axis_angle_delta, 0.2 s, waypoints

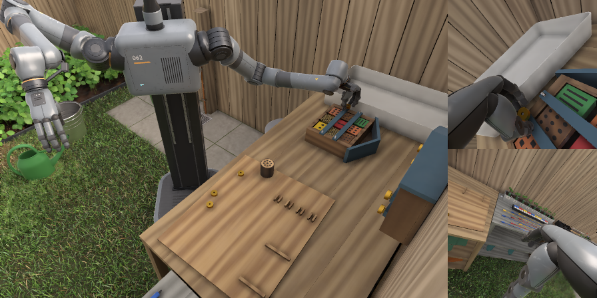R 451 -260 353, 0 1 -100, 94 34 1, 96, tips 17 -13 122, 29 106 123, 6 107 125, -18 107 121. L 56 777 97, 3 0 -100, 52 -85 2, 33, tips 17 -22 123, 26 -71 124, 6 -71 125, -13 -40 67. Base. Camera 1196 233 946, -73 -1 -68, 3 100 -5

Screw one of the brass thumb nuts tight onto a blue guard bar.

right position: 0.1 0.0 0.0; rotation: -0.49 -0.27 -0.83 0.5; thumb: 0.0 0.0 0.0
left position: -0.2 0.0 0.0; rotation: -0.02 0.03 1.00 27.0; gripper: 3.4; thumb: 0.0 0.1 0.0; index: 0.0 0.0 0.0; middle: 0.0 0.0 0.0; ring: 0.0 0.0 0.0
base: 0.0 0.0 0.0
